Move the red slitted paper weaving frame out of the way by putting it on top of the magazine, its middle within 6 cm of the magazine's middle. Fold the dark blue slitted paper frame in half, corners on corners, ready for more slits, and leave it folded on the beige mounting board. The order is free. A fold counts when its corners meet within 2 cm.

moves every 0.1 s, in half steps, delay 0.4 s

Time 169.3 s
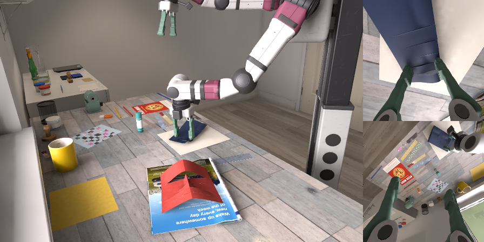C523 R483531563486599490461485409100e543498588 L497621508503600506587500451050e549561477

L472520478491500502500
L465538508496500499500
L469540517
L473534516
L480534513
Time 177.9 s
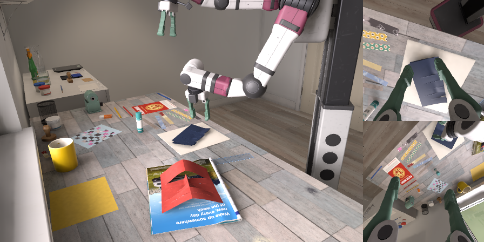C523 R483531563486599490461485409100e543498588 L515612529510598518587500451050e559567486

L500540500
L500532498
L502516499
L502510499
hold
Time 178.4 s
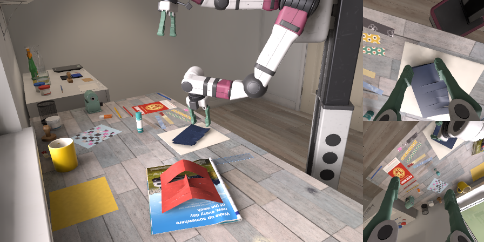C523 R483531563486599490461485409100e543498588 L515621531511598518587499450050e560568489

hold
hold
hold
L500510498500500500495
hold
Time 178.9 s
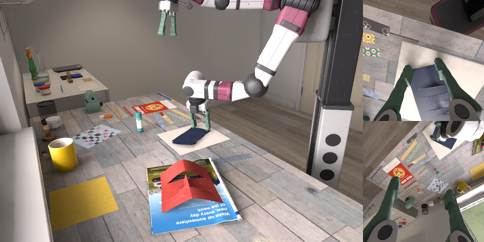C523 R483531563486599490461485409100e543498588 L515624531510598518587500450050e561568489

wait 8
L500508498
L500498498
L500484498
L500462500
L502448500
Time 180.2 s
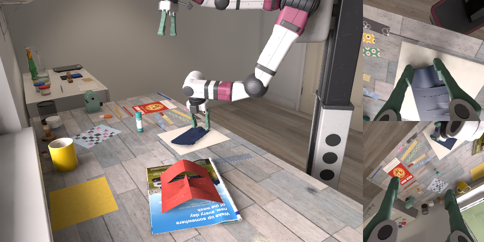C523 R483531563486599490461485409100e543498588 L515624531510598518587500450045e561568489

L502462500
hold
hold
hold
hold
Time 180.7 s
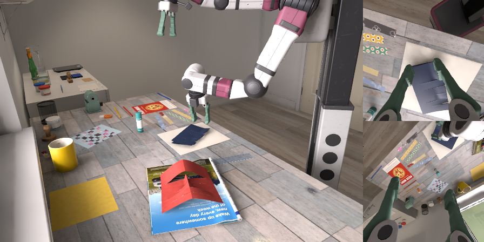C523 R483531563486599490461485409100e543498588 L515616530510598518587500450045e561568488

hold
L493466504500500500505
L483432510
L481420512
L482426512
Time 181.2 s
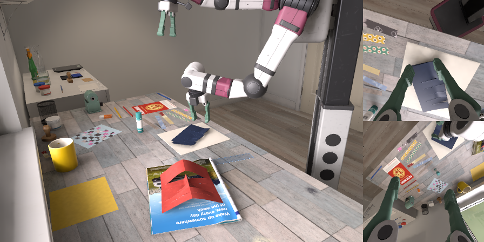C523 R483531563486599490461485409100e543498588 L515615530510598518587500450045e560568488

L490456508
hold
hold
L500500500
hold
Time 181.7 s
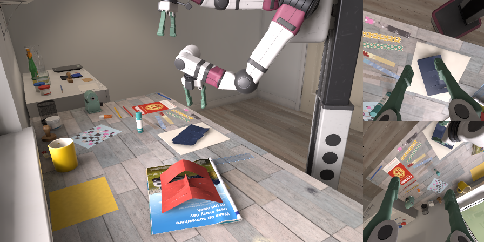C523 R483531563486599490461485409100e543498588 L511598533510598518587501450050e553563489

L500500500
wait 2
L499534481
L498568460
L499580454
L498576458
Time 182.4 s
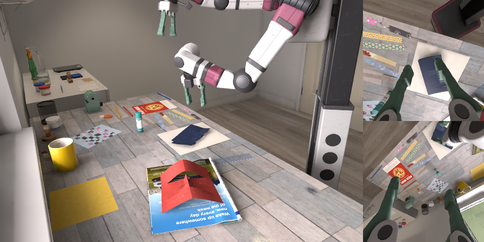C523 R483531563486599490461485409100e543498588 L511597533510598518587500450050e551563489

L500568475
L500560492
L500546500
L500534500
L500518500
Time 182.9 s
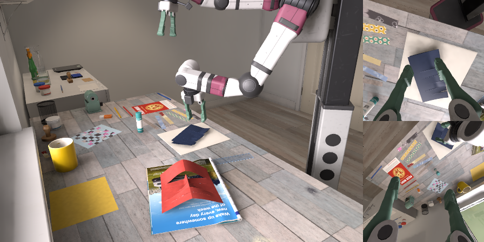C523 R483531563486599490461485409100e543498588 L511614524511598518587500450050e556565483

L502508499
L502492499
L500472500
L500456500
L502454500
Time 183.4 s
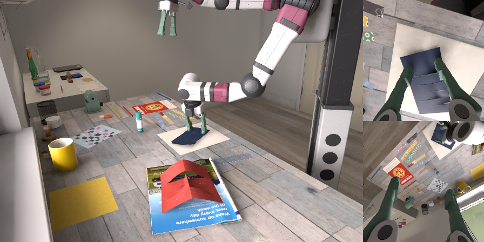C523 R483531563486599490461485409100e543498588 L511624523510598518587500450050e557566483

L502472500
hold
hold
hold
hold
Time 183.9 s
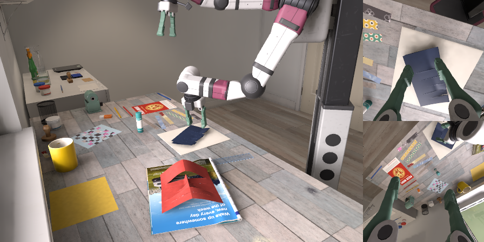C523 R483531563486599490461485409100e543498588 L511616523510598518587500450050e557566482

hold
L493464504
L483432508
L479422509
L481426510
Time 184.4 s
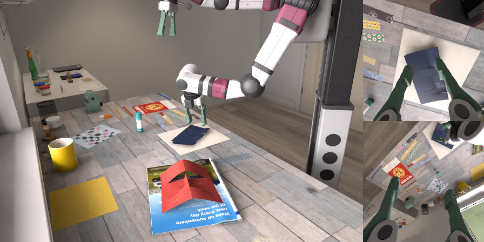C523 R483531563486599490461485409100e543498588 L511615523510598518587500450050e556566482

L488456505
L498486501
hold
hold
hold
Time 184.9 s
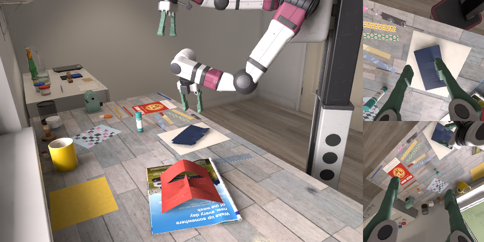C523 R483531563486599490461485409100e543498588 L507599525510598518587500450050e549561482

hold
hold
L500500500
hold
hold
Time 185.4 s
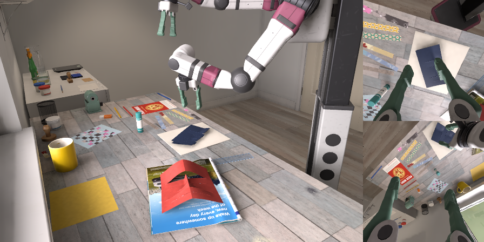C523 R483531563486599490461485409100e543498588 L506597525510598518587500450050e548560483

hold
hold
hold
hold
hold
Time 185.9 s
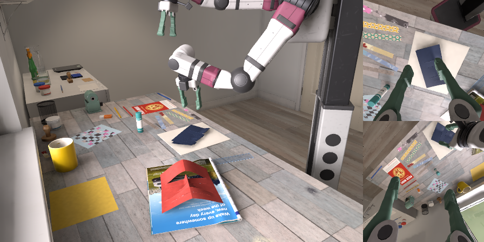C523 R483531563486599490461485409100e543498588 L506597525510598518587500450050e548560483

done
